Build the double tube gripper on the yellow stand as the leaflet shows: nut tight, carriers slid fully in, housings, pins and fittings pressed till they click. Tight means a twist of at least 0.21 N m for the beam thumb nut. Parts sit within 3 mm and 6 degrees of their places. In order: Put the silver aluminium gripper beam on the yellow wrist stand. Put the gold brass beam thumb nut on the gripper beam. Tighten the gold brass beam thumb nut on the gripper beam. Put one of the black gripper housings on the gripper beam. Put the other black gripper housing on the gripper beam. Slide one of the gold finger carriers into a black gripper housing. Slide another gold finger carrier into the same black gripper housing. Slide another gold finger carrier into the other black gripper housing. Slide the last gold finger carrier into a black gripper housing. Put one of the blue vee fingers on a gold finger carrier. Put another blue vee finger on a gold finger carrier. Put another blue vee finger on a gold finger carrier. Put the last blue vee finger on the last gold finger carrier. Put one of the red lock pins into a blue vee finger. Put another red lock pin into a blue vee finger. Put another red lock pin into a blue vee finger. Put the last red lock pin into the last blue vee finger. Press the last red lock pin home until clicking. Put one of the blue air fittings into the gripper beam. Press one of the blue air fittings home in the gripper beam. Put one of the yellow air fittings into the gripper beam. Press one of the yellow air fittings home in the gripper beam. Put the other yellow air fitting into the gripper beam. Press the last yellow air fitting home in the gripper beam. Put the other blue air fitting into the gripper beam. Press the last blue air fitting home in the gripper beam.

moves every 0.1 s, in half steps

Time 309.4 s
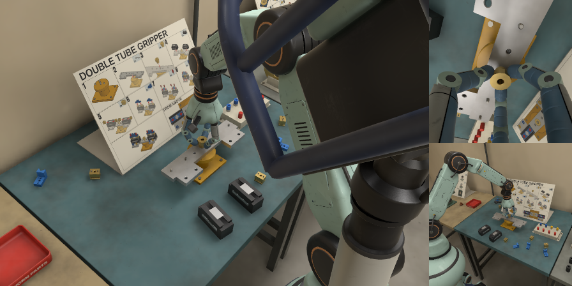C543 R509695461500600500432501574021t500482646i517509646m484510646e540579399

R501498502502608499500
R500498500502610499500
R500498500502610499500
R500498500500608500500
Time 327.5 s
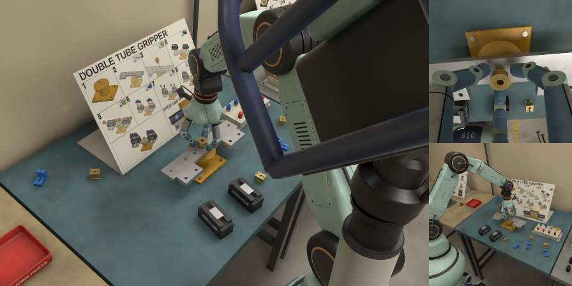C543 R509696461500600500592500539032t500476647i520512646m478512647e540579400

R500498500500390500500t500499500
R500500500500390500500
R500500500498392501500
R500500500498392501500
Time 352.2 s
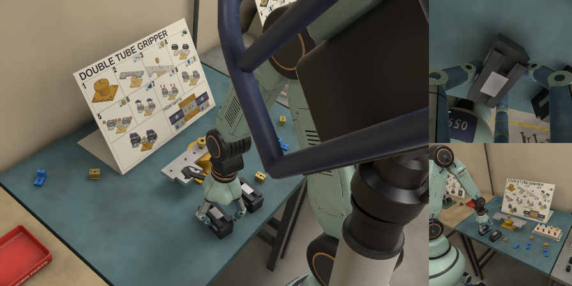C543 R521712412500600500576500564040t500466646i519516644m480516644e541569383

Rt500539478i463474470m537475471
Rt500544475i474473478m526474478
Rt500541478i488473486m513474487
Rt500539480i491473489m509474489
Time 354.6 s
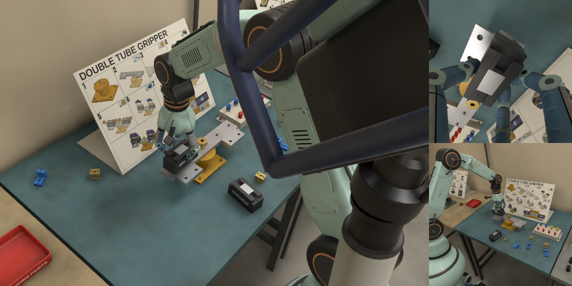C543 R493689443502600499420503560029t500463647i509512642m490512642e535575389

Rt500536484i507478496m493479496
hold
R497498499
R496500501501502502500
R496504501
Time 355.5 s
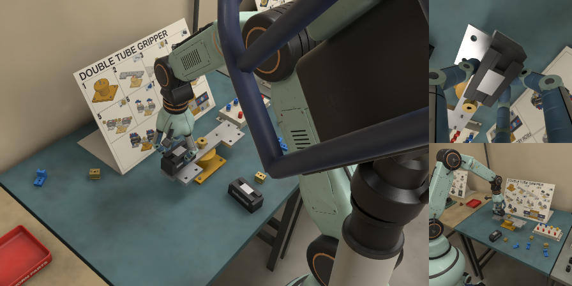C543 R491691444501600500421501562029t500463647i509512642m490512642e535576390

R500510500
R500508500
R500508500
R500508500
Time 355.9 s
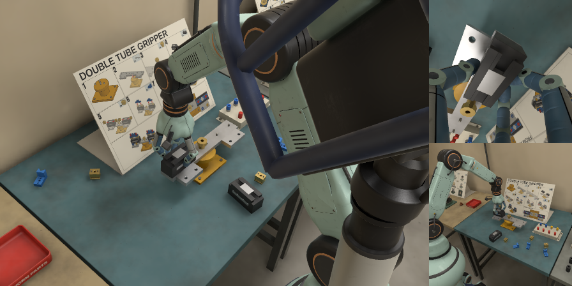C543 R491693444501600500421501562029t500463647i509512642m490512641e534576391

R500512500
R500518500
R500522500t500538482i506476495m495477496
R500522500t500538484i482483484m517484486
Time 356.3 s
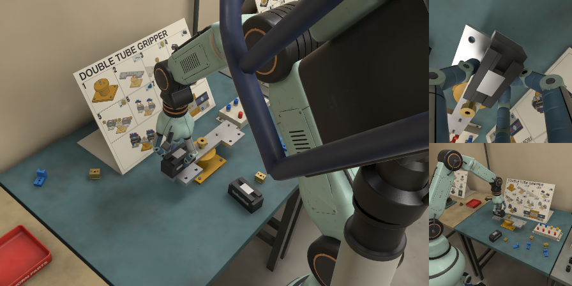C543 R491694444501600500421501562029t500463646i509512641m490512641e534577391

Rt500540482i480481482m520482483
R500520500t500541481i479481481m520481482
Rt500539482i483480483m517481484
Rt500538483i484480484m516481485
R498514501t500520494i491490493m509491493
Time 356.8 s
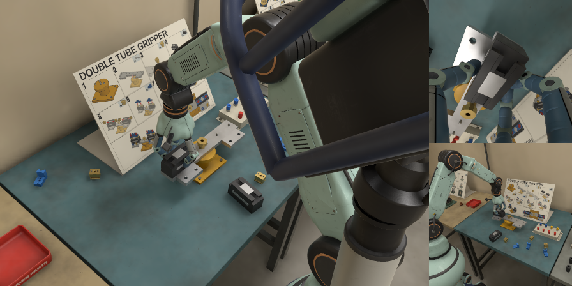C543 R492694444502600499421502562028t500465646i506514639m494514639e533577392

R500504500500500500500t500499500i499500500m500499500
R500500500t500498500i502501500m498501500
R500498500t500496500i503501500m497501500
Rt500494500i515505503m485505503
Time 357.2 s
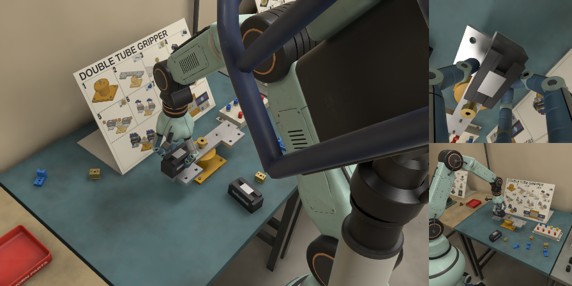C543 R492694444502600499421502562034t500461646i508516640m491516640e533577391

R502498499t500493500i523506505m478506505
R500492500t500497501i522504506m478504506
R500484500t500503501i514501504m487501504
R500466500500494500500t500501501i510502502m490502502
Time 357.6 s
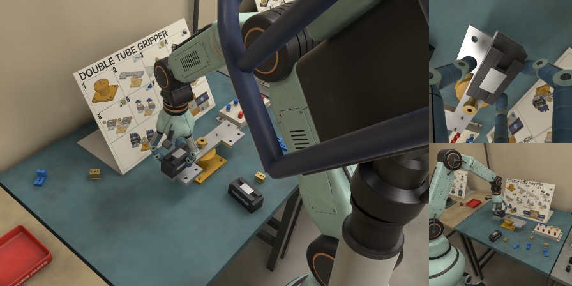C543 R492691444502600499421502561061t500458647i531520646m469520646e534576391

R504444499500484500500
R517430495498470501500t500499500i505501500
R536422488498454501500
R562438482498442501500
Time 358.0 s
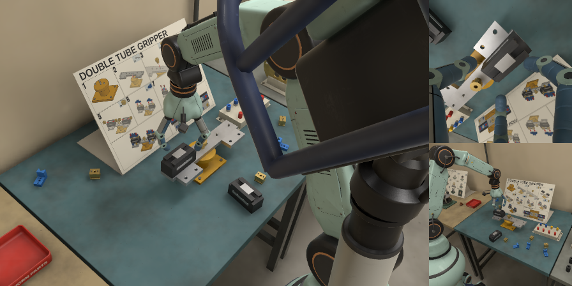C543 R497676442501600499407501538069t500457647i537521647m464522647e541570384

R582474474498434501500m499500500
R591510471498430501500
R593536470500426500500
R590554471500426500500
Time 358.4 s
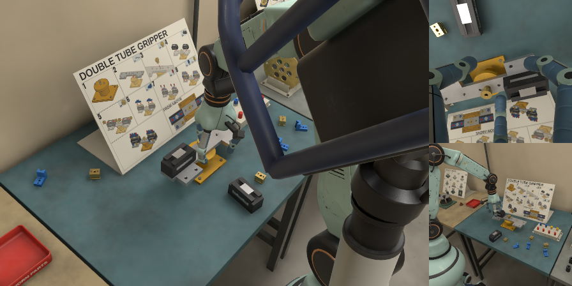C543 R517680436500600500401500485069t500457647i537521647m463522646e550564377

R586564473498426501500
R578570475498432501500
R574574476500438500500
R559566481502452499500
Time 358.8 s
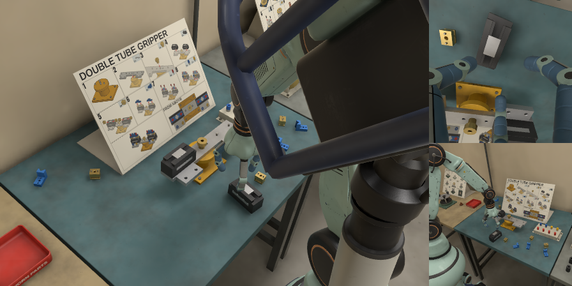C543 R532693431500600499417500445069t500457647i537521647m463522646e552564379

R538552488500470500500
R520534491500484500500
R508516498
hold
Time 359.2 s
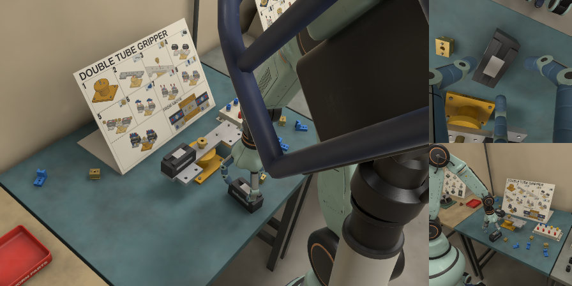C543 R538701429500600499426500433069t500457647i537521647m463522646e552566384

hold
hold
hold
R501510502500498500500
R501524504
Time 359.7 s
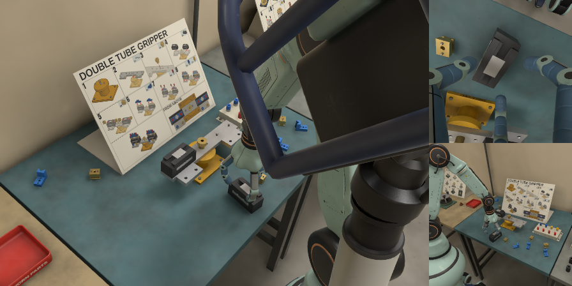C543 R538702430500600500426500432069t500457647i537521647m463522646e552566385

R501536504
R500540500
R499534498
R500524500502500499500
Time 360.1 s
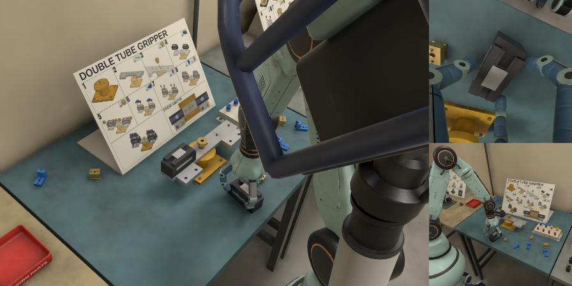C543 R538710430500600499426500432069t500457647i537521647m463522646e549570391

R500514500
hold
hold
Rt500507500i495497500m505497500
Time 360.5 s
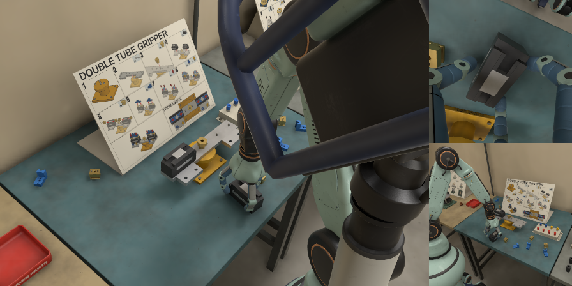C543 R538712430500600500426500432069t500457647i537521647m463522646e548571392

Rt500513500i490494500m510494500
Rt500513500i490494500m510494500
Rt500502499
Rt500515494i484490493m516490493
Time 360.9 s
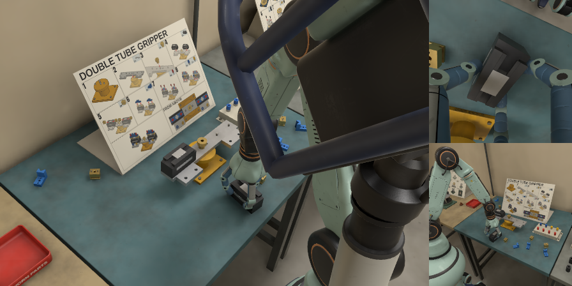C543 R538711430500600500426500432052t500465647i529517647m472518647e548571392

Rt500530486i468480481m531480481
Rt500541477i460475469m539475469
Rt500541477i471475476m529475477
Rt500546473i481473482m518474483
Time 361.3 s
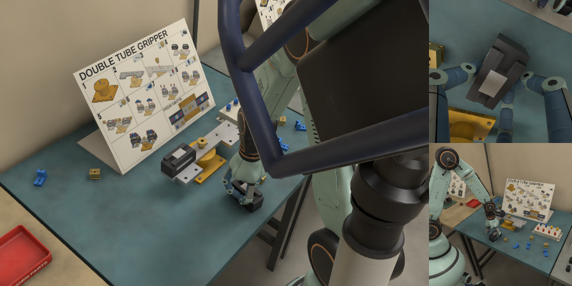C543 R538712430500600500426500432029t500466646i506516638m494516638e548571392

Rt500542478i481477483m519477483
Rt500540480i482478484m517477484
Rt500538482i485479485m515478485
Rt500535484i488480487m513480487
Rt500532486i490481490m510481490
R501498502t500530488i492482492m508482492
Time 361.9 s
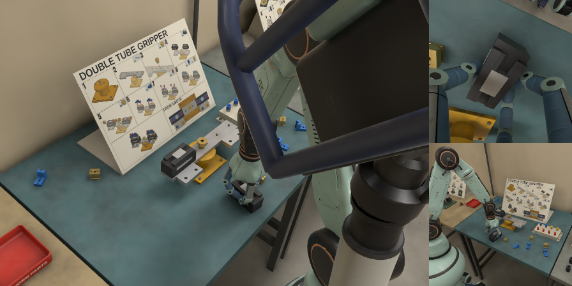C543 R538712430500600500426500432029t500466646i506516640m494516639e548571392

Rt500529489i494483493m506483493
Rt500528489i495484494m505484494
Ri496484494
Rt500527490i497485495m503485495
R500492500t500526491i498485496m502485496
R499480498
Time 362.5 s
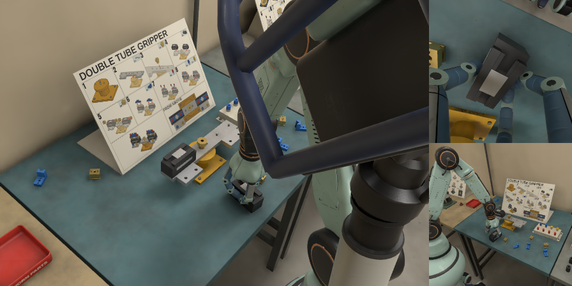C543 R538711430500600500426500432029t500466647i506515640m493516640e548571392

R499462504500508500500t500526491i498486496m502486496
R495442516499522498500t500525491i499487497m501486497
R487428540499542498500t500524491i500487497m500487497
R478428568499562498500t500523492i501488498m499488498
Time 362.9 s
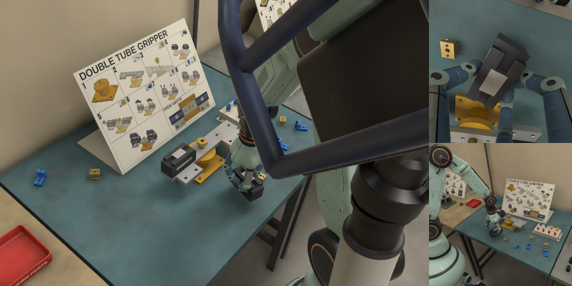C543 R536700434501600500416501446029t500466647i507515640m493515640e551567386

R472438589499576498500t500522492i502488498m498488498
R468452598499582498500
R469466600501586497500
R468474603501588497500
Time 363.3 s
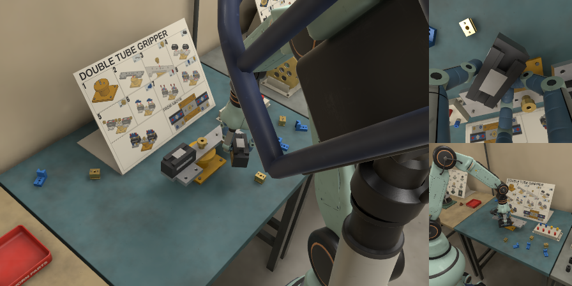C543 R530689454502600499400502503030t500465647i507515640m493515640e550570392

R466480605501582497500t500523492i501487498m500487498
R466488605501574497500
R471500593502560499500i500487497m500487497
R479512566502538499500
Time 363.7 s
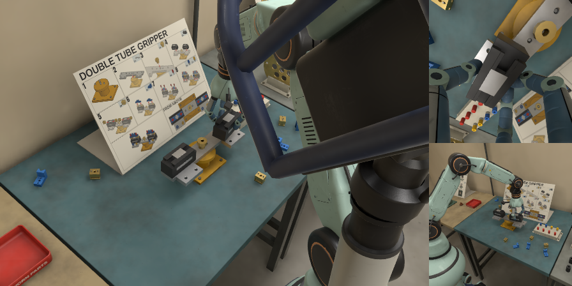C543 R523687476502600497417503555030t500465647i507515640m493515640e546581406

R489512537502520499500
Rt500522492i501488498m499488498
R499498503
R499498498503500501500
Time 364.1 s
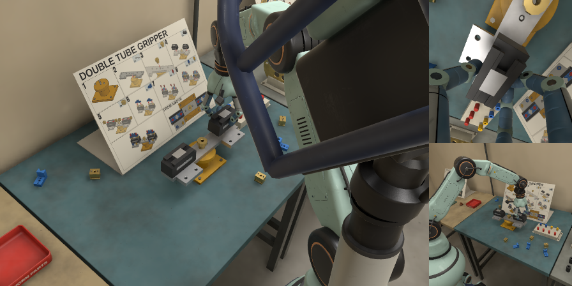C543 R521689481502600497422503562030t500465647i507515640m493515640e545585410

hold
hold
R500498500
R500502500499500498500
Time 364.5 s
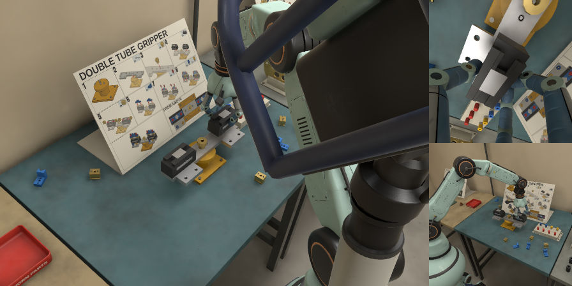C543 R521689481502600498422503562030t500465647i507515640m493515640e545585409

R502506499
R502506499497500499500
R502506499
R500508500499500498500
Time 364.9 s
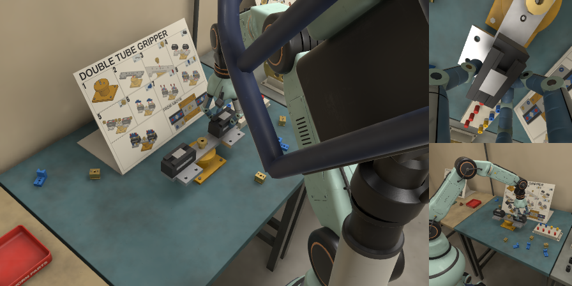C543 R522691481503600497422504562030t500465647i507515640m493515640e545586410

R500510500
R500508500
R500508500
R500510500
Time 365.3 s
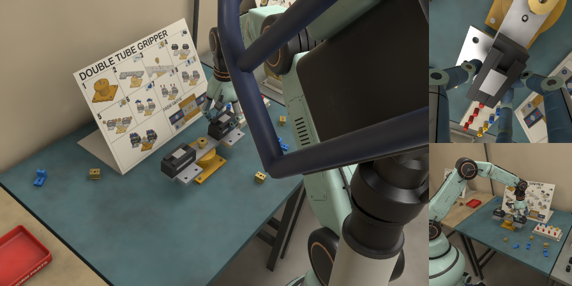C543 R522694481503600497422505562030t500465647i507515640m493515640e544587411

R500510500
R500512500t500523492i500487497m500487497
R500516500
R500520500t500524492i499487497m501486497
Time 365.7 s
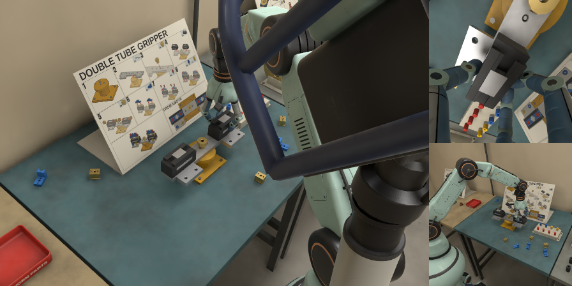C543 R522694481504600497422505562029t500465647i507515639m493515639e544588412

R500522500t500525491i498486496m502485496
Rt500527490i497487497m503487497
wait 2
R500510500t500514496i498495498m502495498
R500500500t500499500i500499500m500499500
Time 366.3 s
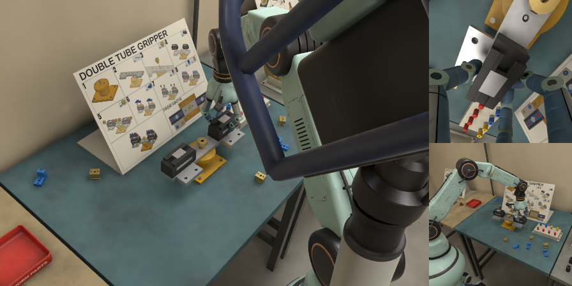C543 R522694481504600497422505562029t500466647i507515639m493515639e544588412

R500498500500500500500t500497500i502501500m498501500
R500498500t500496500i504501501m496501501
R501496497t500494499i514505503m486505503
R502494499i520508505m480508505
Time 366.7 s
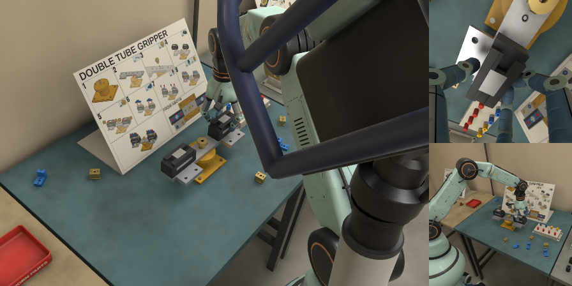C543 R522694481504600497422505562038t500460647i511518640m489518640e544588411

R500488500t500500499i523503506m475504506
R500476500t500507500i508495505m491495505
R503452501t500512500i496491502m503491502
R506430504t500512500
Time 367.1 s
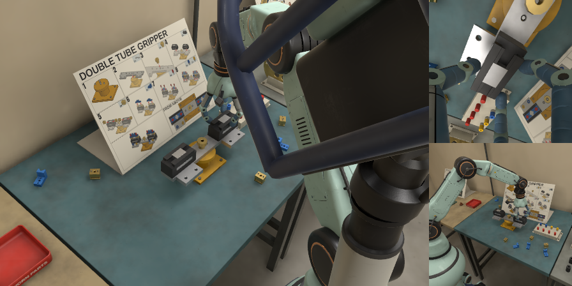C543 R522688481504600497422505562052t500464647i528517647m471518647e545585410

R518408511t500501499i498498499m501498499
R536402522500502500500t500516494i481488491m519489491
R562428537500508500500t500504500i498499500m503498500
R581468550500516500500t500502502
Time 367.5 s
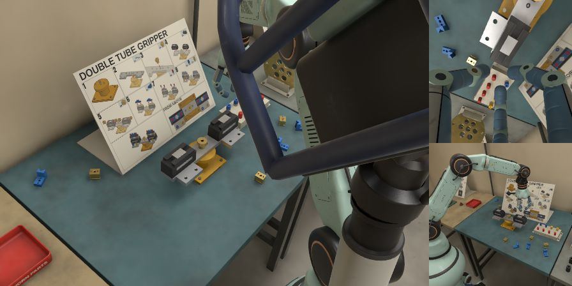C543 R530669486504600498424504564022t500478644i515508643m484509643e550581407

R592510559502532499500t500499501i500500501m500500501
R594542558502548499500t500515494i482489490m519489490
R591560555504558499500t500500501i503501501m498501501
R585570550504562501500t500496502
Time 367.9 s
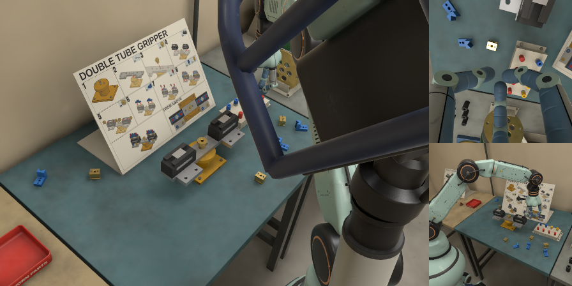C543 R547674497503600497443504582010t500483643i510506641m490506641e558588417

R580578548504564501500
R575582545504564501500t500497501
R570586543504558501500
R565584538503548501500
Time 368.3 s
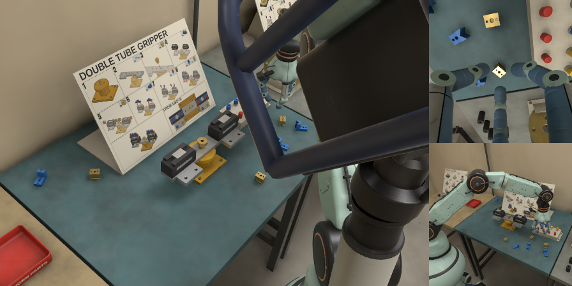C543 R566693508501600499492501600033t500475647i522512646m479512646e566600427

R546572527502534499500
R526552517502520499500
R511526507502510499500
hold
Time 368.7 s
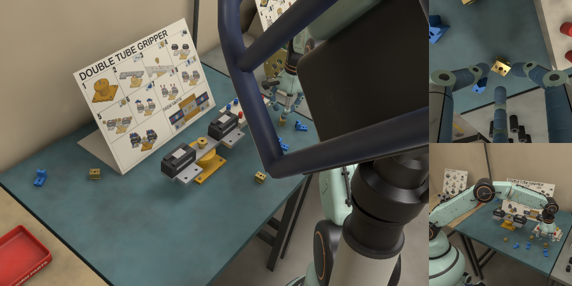C543 R573705512500600499510501599034t500475647i522512646m479512646e570609432

hold
hold
R503516501502498499500
R505534503
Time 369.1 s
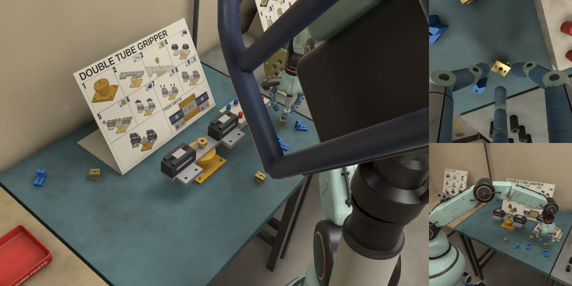C543 R573706512500600500510500600034t500475647i522512646m479512646e570609432

R503538501503500501500
R501532502
R500520500500500500500
hold
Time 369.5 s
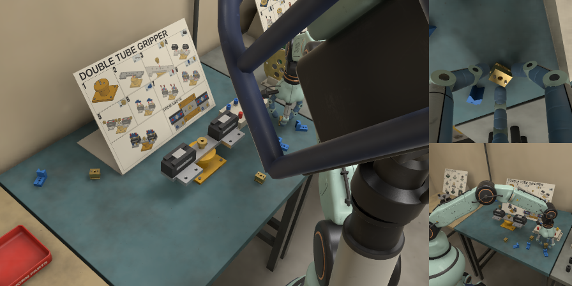C543 R574713513500600501510499600034t500475647i522512646m479512646e570613434

hold
Rt500505500i496498500m504498500
hold
Rt500505500i496498500m504498500
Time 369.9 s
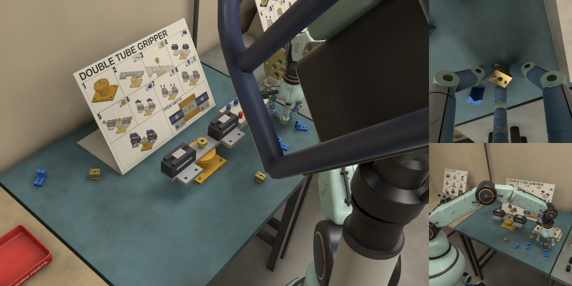C543 R574713513500600501510499600026t500479647i519511647m482511646e570613434

Rt500505500i496498500m504498500
Rt500505500i496498500m504498500
Rt500503500i496498500m504497500
Rt500502498i497498498m503498498
Rt500505497i493496496m507496496
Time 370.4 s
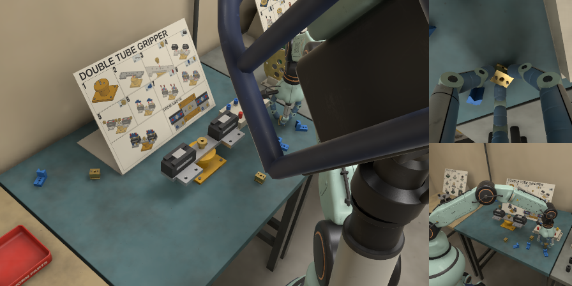C543 R574713513500600501510499600021t500482647i517509647m484509647e570613434

Rt500508496i489494494m511495494
Rm511495494
Ri489495495
Ri489496495m511495495
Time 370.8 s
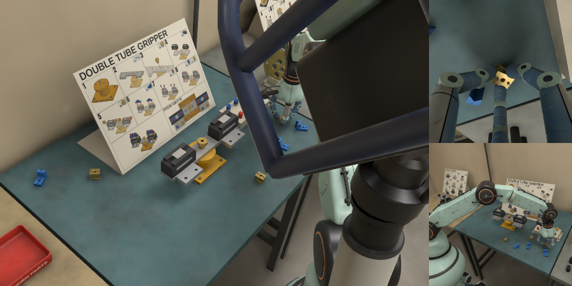C543 R574713513500600501510499600018t500485646i516508646m485508646e570613434

hold
Rm511496495
hold
R502498499
R502490499
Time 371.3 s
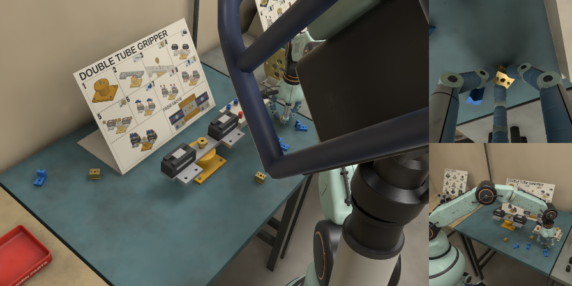C543 R574713513500600501510499600018t500485646i516508646m485508646e570613434

R499478498
R489456493500504500500
R477436482500508500500
R456424466500512500500i488497495
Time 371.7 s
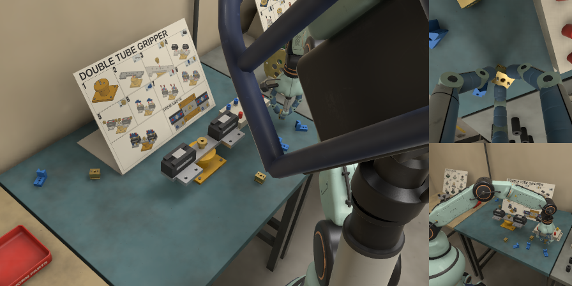C543 R572706512500600501512499599018t500485646i516508646m485508646e568606431

R437422453500518500500
R423424443498522501500
R417432438497524499500
R414442435497526499500
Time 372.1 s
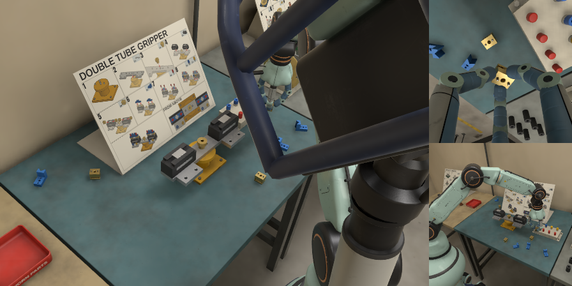C543 R556688499500600501528499596018t500485645i516509646m484508646e561590419

R412448434498528501500
R409454432498528501500
R409462431498528501500
R406472429500526500500t500505498m512496494
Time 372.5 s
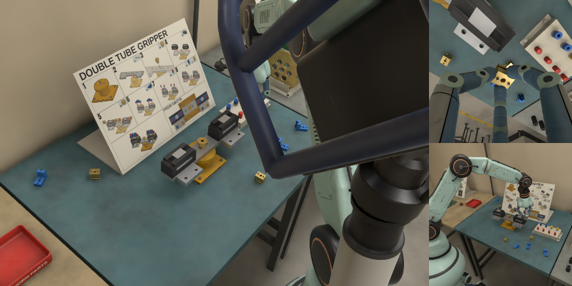C543 R537678484500600501547499588018t500485645i516509646m484508646e553579406

R406482429500524500500
R409502432498520501500
R420522441498516501500
R447534460498512501500
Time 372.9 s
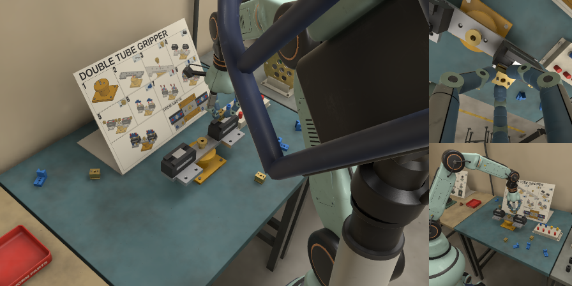C543 R517678470501600501560499580018t500485646i516509646m485509646e546575398

R475536481t500504498i487497494
R492526494499504503500
hold
R502500499500500500500m512497495
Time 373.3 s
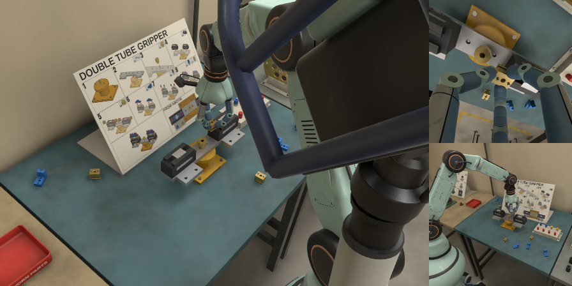C543 R514684467500600500563500577018t500485645i515509646m484509646e544577399

hold
hold
R501500502m513497494
R501504502500498500500
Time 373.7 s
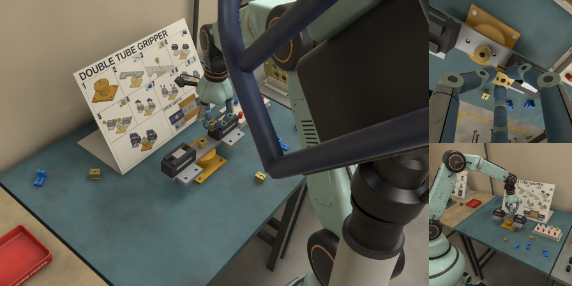C543 R514683467500600500563500578018t500485645i515509646m484509646e544577399

R501506504
R501508504500498500500
R503508503t500503499
R503506501500498500500
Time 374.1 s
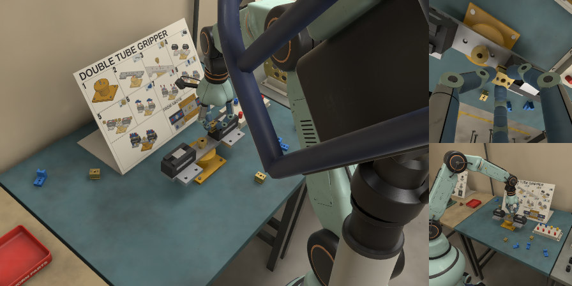C543 R514685468500600500562500579018t500485646i515509646m484509646e544577400

R501504502
R502504506
R504502507
R507500508
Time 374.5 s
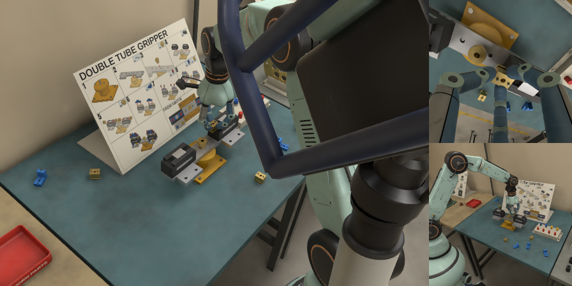C543 R515686469500600500561500579018t500485646i515509646m484509646e544578400

R509500510
R507500510
R505500509m513498495
R507500508
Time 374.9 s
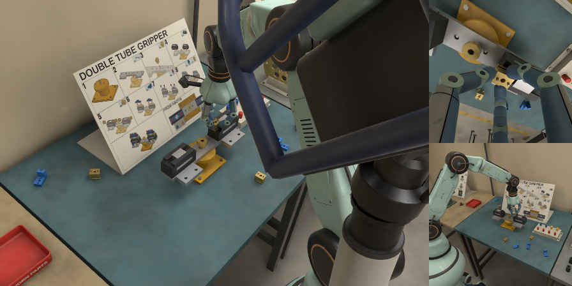C543 R517686471500600500561500579018t500485646i515509646m484509646e544579401

R507500508
R507500508
R507500508
R507500510
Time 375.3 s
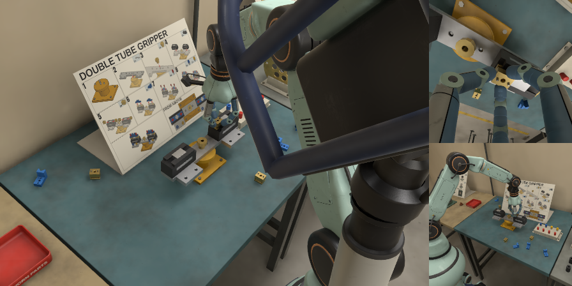C543 R518686473500600500561500579018t500485646i515509646m484509646e545579402

R505500509i488498495
R504500505
Ri487498494
hold
Rt500504498m513499494
Rt500503499i491498496m510498496
R501498502t500501500i497500499m504500499
Rt500499500i501501500m499501500
